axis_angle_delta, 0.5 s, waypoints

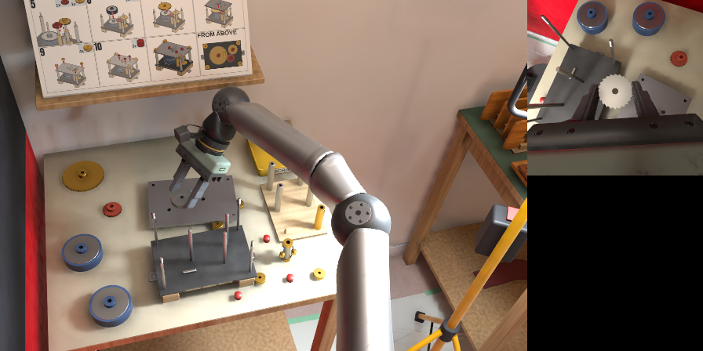R 658 153 154, -25 51 -82, 89 45 0, 46. Base. Camera -130 236 1100, 63 -21 -74, -25 -97 6

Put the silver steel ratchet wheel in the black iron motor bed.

position: -7.2 0.0 3.1; rotation: 0.00 0.01 1.00 36.2; gripper: 3.6
